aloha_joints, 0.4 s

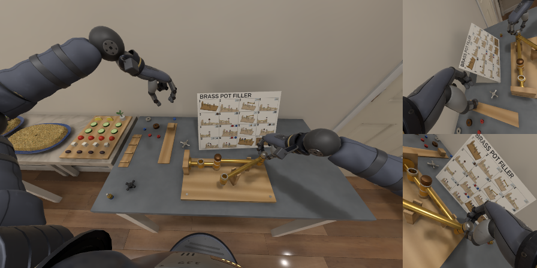R joints 67 64 -76 125 57 -59 36, 482 -195 145, 1 0 -100, 88 48 1, 18, tips 12 31 124, 24 63 125, 6 66 126, -10 43 56, -22 42 51. L joints 100 60 -83 103 100 -67 -1, 540 220 322, 0 -1 -100, -71 71 0, 34, tips 15 -22 124, 24 -71 125, 6 -71 126, -10 -41 65, -21 -39 59. Torso joints 760. Base. Camera 128 13 611, 67 11 -73, 16 -99 0
[1.754, 1.046, -1.448, 1.794, 1.738, -1.174, -0.013, 0.35, 0.015, -0.022, 0.124, 0.024, -0.071, 0.125, 0.006, -0.071, 0.126, -0.010, -0.041, 0.065, -0.021, -0.039, 0.059, 1.171, 1.124, -1.321, 2.174, 1.001, -1.022, 0.626, 0.19, 0.012, 0.031, 0.124, 0.024, 0.063, 0.125, 0.006, 0.066, 0.126, -0.010, 0.043, 0.056, -0.022, 0.042, 0.051, 0.760, 0.000, 0.000, 0.000]

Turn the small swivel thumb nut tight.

[1.754, 1.045, -1.448, 1.794, 1.737, -1.174, -0.012, 0.35, 0.015, -0.022, 0.124, 0.024, -0.071, 0.125, 0.006, -0.072, 0.126, -0.010, -0.041, 0.065, -0.021, -0.039, 0.059, 1.172, 1.123, -1.319, 2.174, 1.000, -1.030, 0.634, 0.25, 0.011, 0.028, 0.124, 0.025, 0.066, 0.125, 0.006, 0.069, 0.126, -0.010, 0.043, 0.056, -0.021, 0.041, 0.051, 0.760, 0.000, 0.000, 0.000]
